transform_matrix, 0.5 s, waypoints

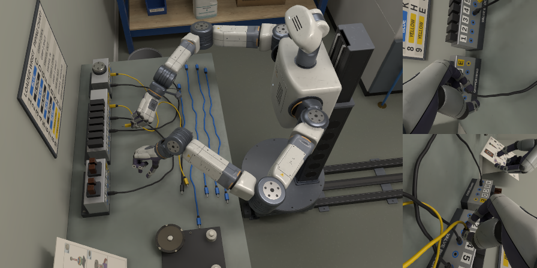R 711 61 93, 78 1 -63, -1 100 0, 0, tips 14 37 124, 16 57 126, 6 44 67, -10 42 59, -21 40 54. L 673 301 126, 31 37 -87, -76 65 1, 9, tips 15 -29 124, 15 -64 126, 6 -44 74, -10 -40 66, -21 -39 59. Base. Camera 533 987 1322, -5 -57 -82, -99 11 -2
right matrix: -0.628 -0.010 0.778 0.711 -0.007 1.000 0.007 0.061 -0.778 -0.001 -0.628 0.093; gripper: 0.000; thumb: 0.014 0.037 0.124; index: 0.016 0.057 0.126; middle: 0.006 0.044 0.067; ring: -0.010 0.042 0.059; little: -0.021 0.040 0.054
left matrix: -0.574 -0.759 0.308 0.673 -0.660 0.651 0.375 0.301 -0.485 0.012 -0.875 0.126; gripper: 0.009; thumb: 0.015 -0.029 0.124; index: 0.015 -0.064 0.126; middle: 0.006 -0.044 0.074; ring: -0.010 -0.040 0.066; little: -0.021 -0.039 0.059
base: 0.000 0.000 0.000

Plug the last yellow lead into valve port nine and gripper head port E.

right matrix: -0.628 -0.009 0.778 0.711 -0.007 1.000 0.006 0.060 -0.778 -0.001 -0.628 0.093; thumb: 0.015 0.043 0.122; index: 0.016 0.051 0.124; ring: -0.010 0.042 0.058
left matrix: -0.076 -0.970 0.231 0.631 -0.772 0.204 0.602 0.281 -0.631 -0.133 -0.764 0.116; index: 0.014 -0.064 0.125
base: 0.000 0.000 -0.001
